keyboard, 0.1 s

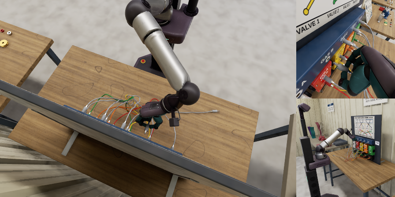R -4 706 153, -10 91 -40, -97 0 23, 3, tips 19 33 107, 19 57 107, 7 45 63, -10 43 56, -22 42 51. Base. Camera 998, 0 93 37, 100 0 0

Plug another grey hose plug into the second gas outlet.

> x3
